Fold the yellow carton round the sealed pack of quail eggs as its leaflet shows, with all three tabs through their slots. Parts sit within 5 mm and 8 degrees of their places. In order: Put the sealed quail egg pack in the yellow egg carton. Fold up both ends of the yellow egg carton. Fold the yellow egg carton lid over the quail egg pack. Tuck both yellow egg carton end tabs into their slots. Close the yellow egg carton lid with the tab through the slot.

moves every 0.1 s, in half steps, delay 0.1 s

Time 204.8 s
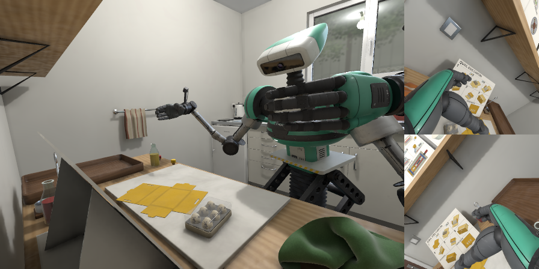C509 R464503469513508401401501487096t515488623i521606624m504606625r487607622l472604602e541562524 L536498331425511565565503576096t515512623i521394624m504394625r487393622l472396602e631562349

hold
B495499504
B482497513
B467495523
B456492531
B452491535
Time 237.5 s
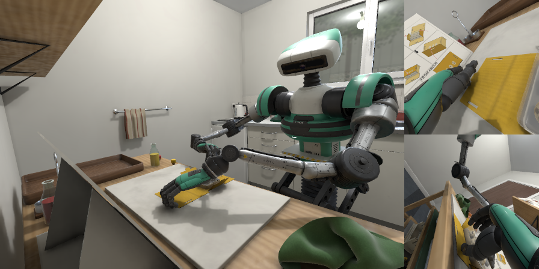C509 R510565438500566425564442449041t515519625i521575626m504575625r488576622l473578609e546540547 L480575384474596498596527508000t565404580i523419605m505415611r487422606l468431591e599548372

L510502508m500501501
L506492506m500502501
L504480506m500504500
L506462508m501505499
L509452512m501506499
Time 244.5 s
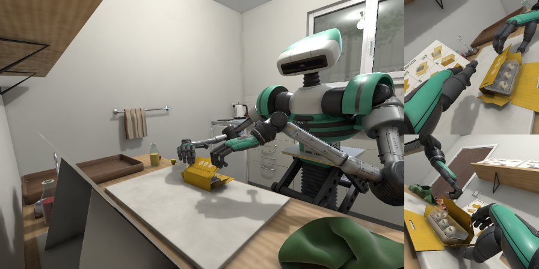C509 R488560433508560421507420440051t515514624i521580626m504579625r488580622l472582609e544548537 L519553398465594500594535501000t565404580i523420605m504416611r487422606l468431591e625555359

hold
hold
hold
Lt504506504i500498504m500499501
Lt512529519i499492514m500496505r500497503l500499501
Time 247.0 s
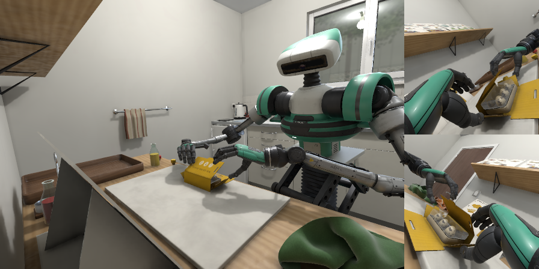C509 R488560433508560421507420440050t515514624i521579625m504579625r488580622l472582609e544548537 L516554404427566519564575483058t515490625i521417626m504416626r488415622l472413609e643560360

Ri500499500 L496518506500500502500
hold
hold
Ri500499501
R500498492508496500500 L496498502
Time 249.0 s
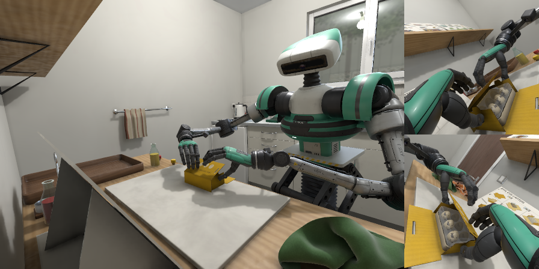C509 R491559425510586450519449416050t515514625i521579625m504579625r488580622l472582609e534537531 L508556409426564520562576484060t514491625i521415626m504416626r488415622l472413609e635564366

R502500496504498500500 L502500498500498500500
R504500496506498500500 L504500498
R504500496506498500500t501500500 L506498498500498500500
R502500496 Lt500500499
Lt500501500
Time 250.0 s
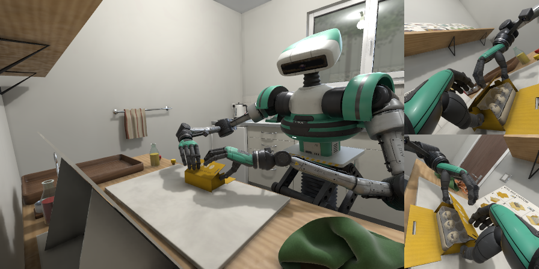C509 R492560424511588453520452415050t515514624i521580626m504579625r488580622l472582609e533536530 L509556409426564519563576485060t515491625i521415626m504416626r488415622l472413609e636565367

R504502496510500502500
R504504494516500503500t500501500
R502502494514500503500 L500498498
R502504496
R502506496500500500500 L498500500
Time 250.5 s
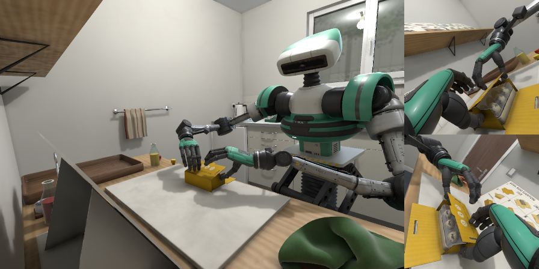C509 R492560424508592462521461410051t515514625i521579625m504579625r488580622l472582609e531534528 L509556409426564519563576485060t515491625i521415626m504416626r488415622l472413609e637565366

R504506496498500500500i500500501 L498500502
R504506498496500500500e502500506 L498500504
R504508498492500498500 L496500504
R504508498492500498500t501503499
R504506496494500498500t502503499i501498500 L498500502
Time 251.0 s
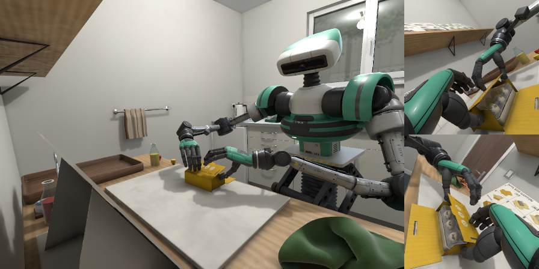C509 R492560423509590458520457412052t514513625i520580625m504579625r488580622l472582609e531534529 L508556409426565519563576485060t514491624i521415626m504416626r488415622l472413609e636565367

R502506498 L500500500t501500500
R500508500502500500500 L502500498
R498506502504500502500
hold
Rt502501501i500498500
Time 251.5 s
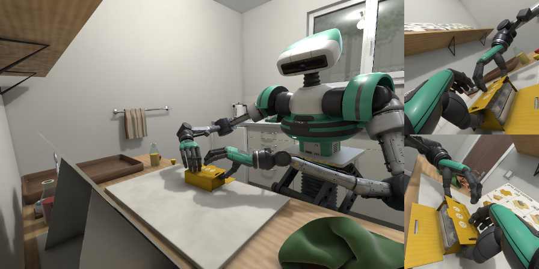C509 R492561423509590457521456412050t515515624i522580626m504580625r488580622l472582609e532535529 L509556409426565519563576485060t515491624i521415626m504416626r488415622l472413609e636565367

hold
Rt501500501m500499500 L500498498t500499500m500501500r500501500l500502500
L512494491502500490500t500494500i500506500m500507500r500507500l500508500
R500502500500500502500t501500500 L529488479505500478500t500488500i500511500m500512500r500512500l500513500e508466454
R502504500t501500500i499497500m500498500 L531490485505496470500t500488500i500512500m500512500r500512500
R502504500498500502500 L518496501506492466500t500491500i500505500m500506500r500505500
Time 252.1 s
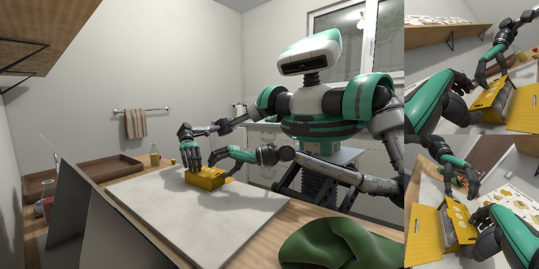C509 R492561423508590457521457412050t516515625i521580626m504580625r488580622l472582609e532535530 L513555406433571520570570487044t515483625i521424626m504425626r488424622l472424609e637562362

R500504500498500504500 L509502512504486466500t500497500i500505500m500503500r500503500l500502500
L509504514502482466500t500501500i500502500
R500504502500500502500 L511504515499478470500t501493499i500506499m500503499
R500506500500500502500t500499500 L513506515497474474500t500498500i500501500m500501500
Ri500498499 L517506519495472476500
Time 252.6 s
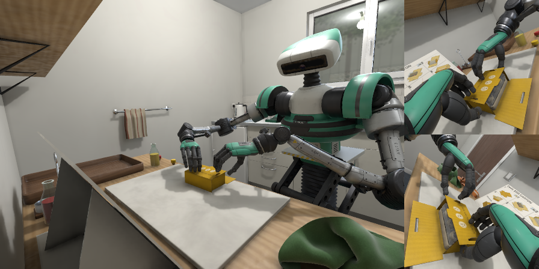C509 R492561423506590456522456413050t516515625i521579626m504580625r488580622l472582609e532535530 L517556409454588513589546502029t515475624i521432625m504431625r488429622l472427609e630562365

R502506500500500502500 L521504521493470480500
R502508500500500504500 L523504521489466487500
L525502525486466493500
R502508502500500502500 L525502529486468505500
R502508502500500504500 L523502531483472515500e495512526
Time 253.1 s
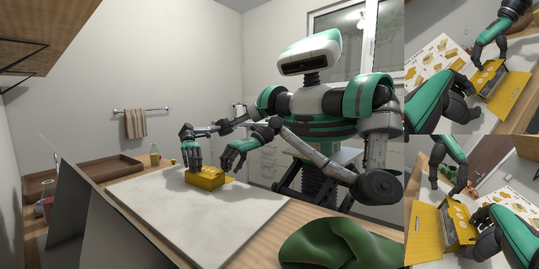C509 R493561423504589455523455414051t516514625i521580625m504580625r488580622l472582609e533536531 L524557414464593494589537526030t515476625i521430626m504430626r488429622l472427609e621565375

Ri501497500 L512506539483478523500
R502510500502500502500t499500500 L500512546485482527500
R502510500500500502500 L487522559487482527500
R502510502500500504500 L476528571487482527500
Ri501497501m501498500 L481522555491488520500
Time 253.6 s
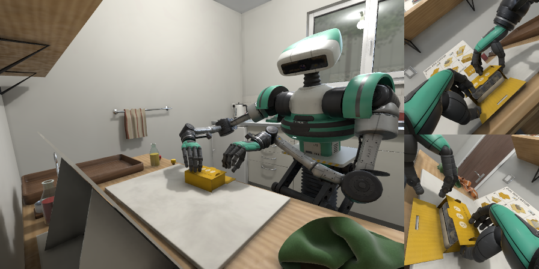C509 R493562423501589454524455414051t515514625i521580625m504580625r488580622l472582609e533536532 L524560426447580473571560536030t515476625i521430626m504430626r488429622l472428609e619569385

L493510524
hold
R502508498
Ri500496500
hold
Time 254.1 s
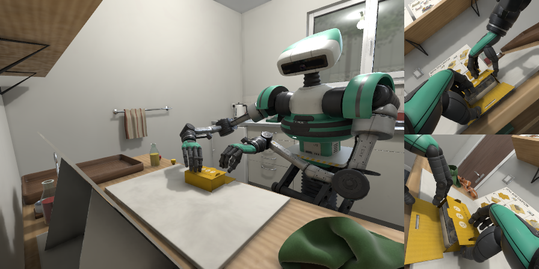C509 R493562424500588453524455414051t515514625i521580626m505579625r488580622l472582609e534536532 L522562431443576469566565537030t515476625i521430626m504430626r488429622l472428609e616570391

L498504500498500502500
Ri501496499m499498499 L500520498496500506500e505500488
L502532498496500508500
L502530496494500510500
L498520496496500510500
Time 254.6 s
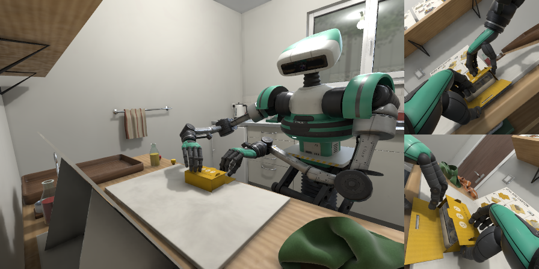C509 R493562423501588453524455414050t515514625i521579625m504578625r488580622l472582609e534536532 L522566431440572466563569535030t515476625i521430626m504430626r488429622l472428609e618570390

L491512490498500506500
L487500487
Rm500499501 L491486490500500498500
L492474494502500494500t500502500
Rm500500501 L492462494504500490500
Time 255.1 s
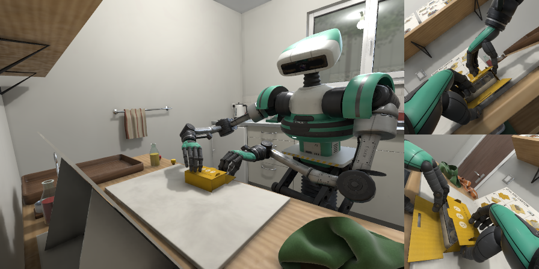C509 R493562423501588453524455414050t515514625i521579625m504578625r488580622l472582609e534536532 L520566428438570465562571534031t515477625i521430626m504430626r488429622l472428609e618570388

L487456489507500488500
L481454481506500490500t500498500e474486497
Rm501500501 L475458477
L471468473500500500500
Ri499496501 L471480475498500504500t499497500
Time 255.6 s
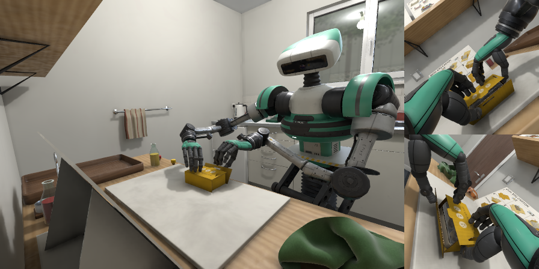C509 R493562423500588453525455414050t515514625i522579625m504579625r488580622l472582609e534536532 L515556424443576468566565537033t515478625i521430626m504430626r488429622l472428609e613567388

L475490479498500506500t500497499
Rm500501500 L481498483498500504500t500496499
L487502487498500504500
L491502490
Ri500495499
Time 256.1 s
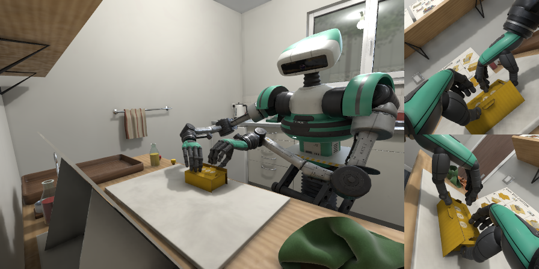C509 R493562424501588453525455414051t515514625i520580626m504580626r488580622l472582609e534536532 L510554420440573467564568535032t514478624i521430626m504430626r488429622l472428609e611565386

Ri501495499
Lt501495500
hold
R500506500t500496500i501499500m500504500r500504500l500504500 L498502498t501498500i500496500m500496500r500497500l500496500
R498498502t500491500i501506500m500511500r500510500l500509500 L506496502t501505500i500490500m500490500r500491500l500490500
R494490506t500486500i502514500m500516500r500515500l500512498 L516486501t501512499i500486499m500485499r500487500l500486500
R483478515t500488500i501516500r500512500l500509497 L527468489t501519499i500484499m500483499r500485500l501488500
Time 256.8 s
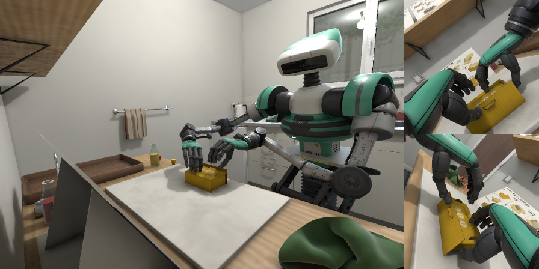C509 R492562424501589454525455414063t515508625i521583626m504587625r488587622l472590609e534536532 L511553420440573467564568535042t515481625i521423626m504423626r488423622l472420609e611565386

R472468531i500510500m500506500l500505498 L535454472t500517500i500486500m500486500r500486500l501491499e511494471
R460456542i499503500m500501500 L538452454e516492459
R454448550 L535454440l500495498e522492455
R457448558 L524458425e526490451
R465448562 L512462412e531484445
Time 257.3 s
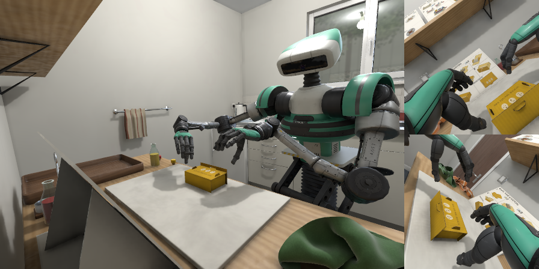C509 R483551434500589454525455414083t515498625i521596626m504596625r488596622l472596606e532532534 L520542408440573467564568535078t515500625i521407625m504407626r488407622l473407608e615564378

R475450567 L507468406t500499500e533482444
R485458561 L504474418e530482453
R494478536 L502486454
hold
R500502500
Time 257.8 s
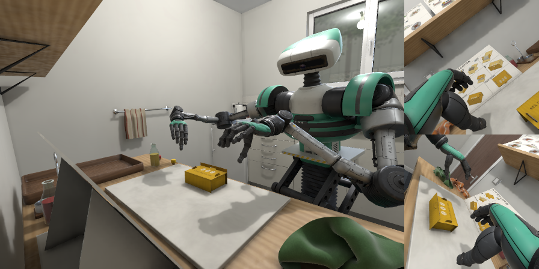C509 R478541448500589454525456414083t515498625i521596626m504596625r488596622l472597606e533526539 L521535390440573467564568535077t515500625i521407625m504407626r488407622l473407608e622560366

L498500500
hold
hold
hold
hold
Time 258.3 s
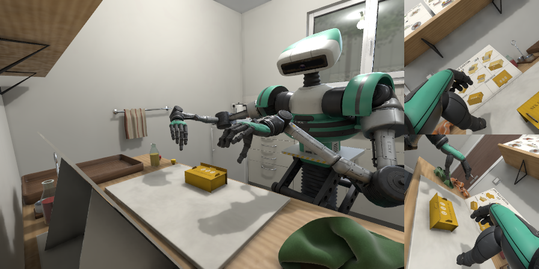C509 R478542447501589455525456414083t515498625i521596626m504596625r488596622l472597606e533526539 L521535390441573467564568535077t515500625i521407625m504407626r488407622l473407608e622560366

hold
hold
hold
hold
hold
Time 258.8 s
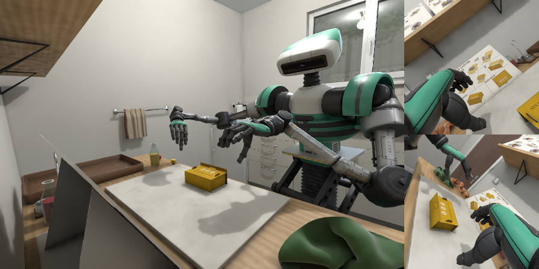C509 R478542447501589455524456414083t515498625i521596626m504596625r488596622l472597606e533526539 L521535390441573467564568535077t515500625i521407625m504407626r488407622l473407608e622560366

done
